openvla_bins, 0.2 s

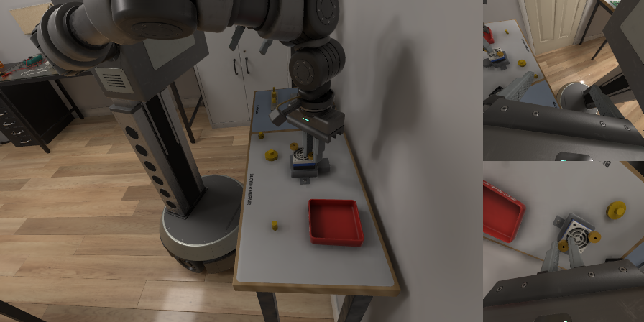R 164 -16 577, 16 73 66, -58 -47 66, 18. L 18 -331 734, -43 90 2, -72 -35 59, 110. Base. Camera 461, -15 -74 -66

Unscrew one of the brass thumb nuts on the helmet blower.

128 127 127 115 65 72 1 128 128 128 128 128 128 255 128 128 128
